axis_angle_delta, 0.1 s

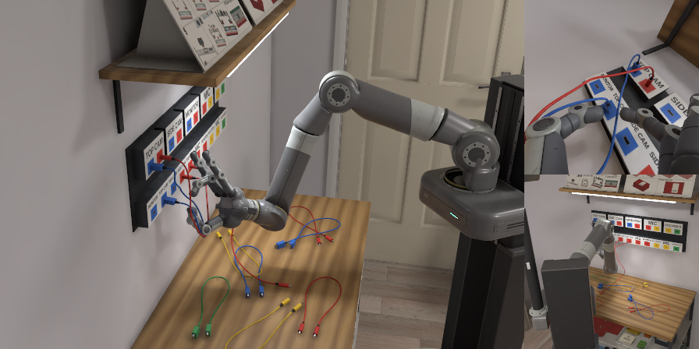R 795 -182 1092, 91 15 38, -29 -43 86, 24, tips 0 -25 158, 30 125 157, 0 23 160, -30 124 157. Base. Camera 1164 1232 1852, -34 -84 -42, -93 37 1

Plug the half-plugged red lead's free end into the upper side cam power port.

position: 1.5 0.2 0.1; rotation: 0.64 -0.09 0.77 0.2; gripper: 2.4; thumb: 0.0 0.0 0.0; index: 0.0 0.0 0.0; middle: 0.0 0.1 0.0; ring: 0.0 0.0 0.0
base: 0.0 0.0 0.0
